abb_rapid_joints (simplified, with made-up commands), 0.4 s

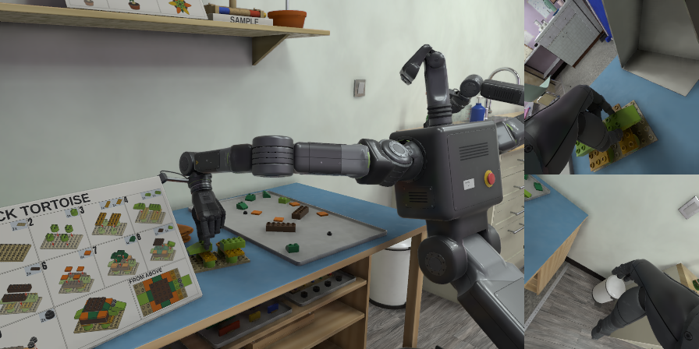R joints 68 124 -26 132 112 -66 24, 320 -387 1003, 0 0 -100, 100 0 0, 96, tips 15 -12 123, 21 106 124, 4 106 125, -13 107 122, -28 104 102. L joints 140 77 -142 76 91 -113 163, 339 624 801, 0 0 -100, 98 -17 0, 15, tips 15 -26 124, 15 -65 125, 6 -45 62, -10 -43 56, -22 -42 51. Torso joints 151. Base. Camera -657 1149 1254, 79 -57 -23, -58 -81 0
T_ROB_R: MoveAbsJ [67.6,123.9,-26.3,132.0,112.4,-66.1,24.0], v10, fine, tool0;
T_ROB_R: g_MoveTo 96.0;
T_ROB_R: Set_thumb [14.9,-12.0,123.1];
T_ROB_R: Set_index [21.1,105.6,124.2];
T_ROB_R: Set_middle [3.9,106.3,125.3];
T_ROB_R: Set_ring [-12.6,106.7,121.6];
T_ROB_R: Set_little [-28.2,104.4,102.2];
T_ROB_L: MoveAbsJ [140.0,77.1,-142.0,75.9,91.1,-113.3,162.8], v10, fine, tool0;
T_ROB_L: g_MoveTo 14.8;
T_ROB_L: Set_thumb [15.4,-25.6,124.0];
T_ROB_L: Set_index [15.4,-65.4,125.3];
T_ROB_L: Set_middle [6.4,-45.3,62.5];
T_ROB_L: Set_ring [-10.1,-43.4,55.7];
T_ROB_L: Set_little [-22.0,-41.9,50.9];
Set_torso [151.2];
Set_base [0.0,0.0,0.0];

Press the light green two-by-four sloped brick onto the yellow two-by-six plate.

T_ROB_R: MoveAbsJ [67.5,123.9,-26.4,132.1,112.3,-66.1,24.1], v10, fine, tool0;
T_ROB_L: MoveAbsJ [135.4,77.9,-136.9,75.8,89.7,-113.5,162.8], v60, fine, tool0;
T_ROB_L: g_MoveTo 0.0;
T_ROB_L: Set_thumb [19.2,-58.5,111.0];
T_ROB_L: Set_index [21.2,-34.0,111.5];
T_ROB_L: Set_middle [6.4,-45.0,62.7];
T_ROB_L: Set_ring [-10.4,-42.9,55.9];
T_ROB_L: Set_little [-21.7,-41.9,50.9];
Set_base [0.0,-0.1,0.0];
